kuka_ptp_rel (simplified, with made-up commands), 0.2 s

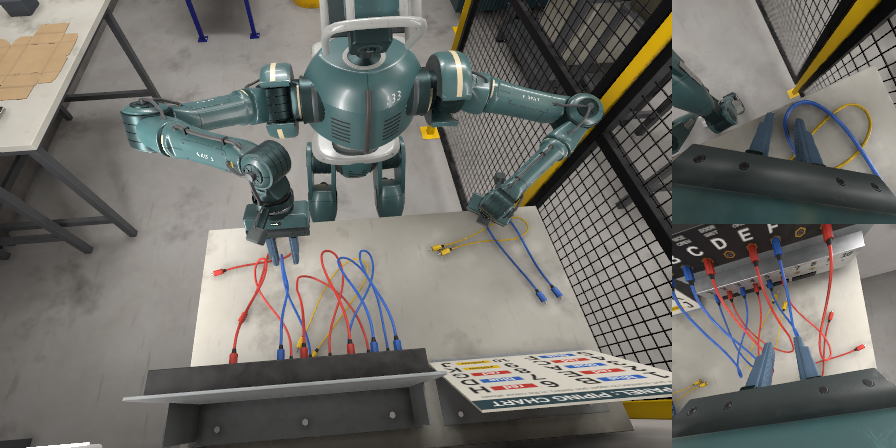R joints 123 48 -99 107 98 -89 59, 477 -202 288, 35 0 -94, -1 -100 0, 28. L joints 83 74 -105 125 83 -100 -163, 258 359 15, -38 28 -88, 60 80 0, 28. Torso joints 382. Base. Camera 750 -108 887, -49 1 -87, 7 100 -2

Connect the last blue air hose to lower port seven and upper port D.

R: PTP_REL {A1 0.00, A2 -0.05, A3 0.01, A4 -0.05, A5 0.01, A6 -0.02, A7 0.00}
L: PTP_REL {A1 -0.01, A2 0.05, A3 -0.03, A4 0.21, A5 -0.31, A6 -0.03, A7 0.28}
L: GRIP(0.0)
